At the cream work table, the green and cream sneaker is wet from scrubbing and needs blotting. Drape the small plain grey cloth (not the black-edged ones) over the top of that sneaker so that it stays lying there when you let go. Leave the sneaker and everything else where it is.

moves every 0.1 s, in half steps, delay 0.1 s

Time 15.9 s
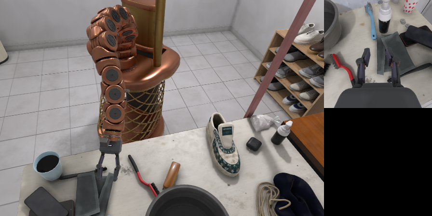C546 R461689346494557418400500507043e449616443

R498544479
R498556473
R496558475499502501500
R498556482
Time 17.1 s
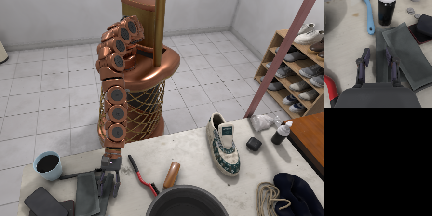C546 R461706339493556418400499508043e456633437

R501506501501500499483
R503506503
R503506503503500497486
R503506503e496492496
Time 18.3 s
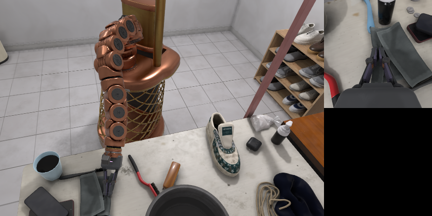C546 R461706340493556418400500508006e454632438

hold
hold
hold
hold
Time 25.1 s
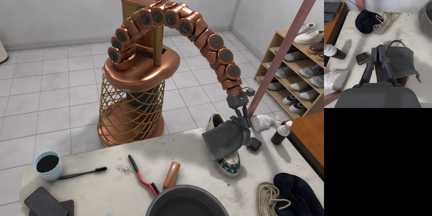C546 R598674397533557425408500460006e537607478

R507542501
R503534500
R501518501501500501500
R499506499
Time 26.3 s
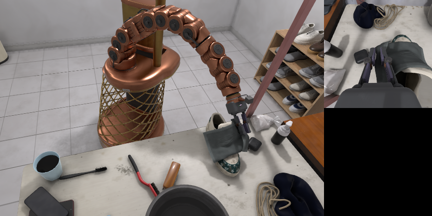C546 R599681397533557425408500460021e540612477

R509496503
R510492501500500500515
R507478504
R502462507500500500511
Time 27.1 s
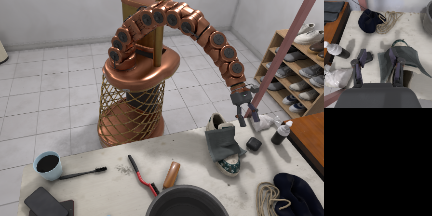C546 R600665401533557425408500460069e537602481

R487422532
R488430530500500500519
R491446524
R492466514
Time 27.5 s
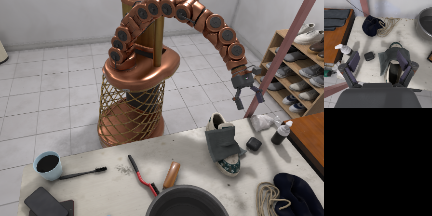C546 R598650407533557425409500459096e531592486

R496482507
hold
hold
hold
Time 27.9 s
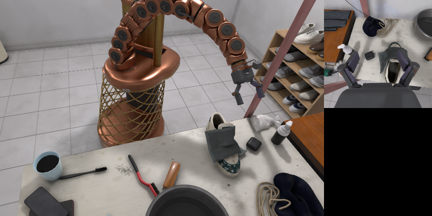C546 R597648408533558425408500460096e530591487

hold
hold
hold
hold
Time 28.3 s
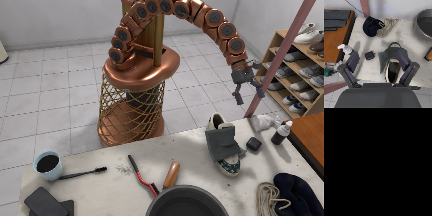C546 R597648408533558425408500460096e530591487

hold
hold
hold
hold
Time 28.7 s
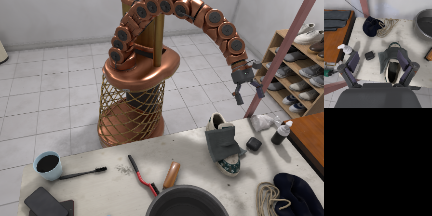C546 R597648408533558425408500460096e530591487

hold
hold
hold
hold
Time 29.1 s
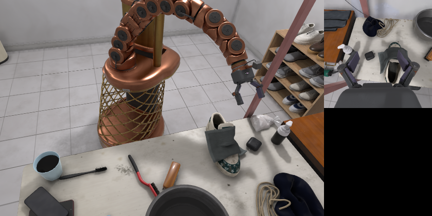C546 R597648408533558425408500460096e530591487

done
